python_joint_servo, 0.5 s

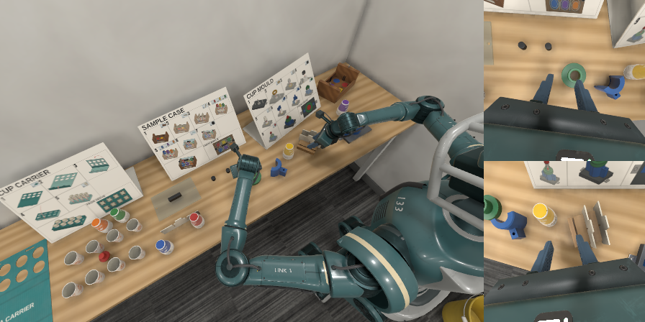R joints 79 31 -83 106 -120 77 50, 505 -48 121, 41 19 -89, 44 -90 1, 45. L joints 77 61 -76 103 -108 73 31, 538 288 137, 41 -8 -91, -21 -98 0, 42. Torso joints 365. Base. Camera 132 454 936, 48 -19 -85, -50 -86 -8
right.servo_j([1.375, 0.539, -1.445, 1.858, -2.087, 1.337, 0.880])
right.gripper.move(0.045)
left.servo_j([1.343, 1.058, -1.326, 1.803, -1.891, 1.268, 0.546])
left.gripper.move(0.042)
torso.move(0.365)
base.move(0.000, 0.000, 0.000)

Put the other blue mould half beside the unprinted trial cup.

right.servo_j([1.359, 0.197, -1.481, 1.670, -2.169, 1.347, 0.947])
left.servo_j([1.343, 1.059, -1.325, 1.802, -1.890, 1.267, 0.545])
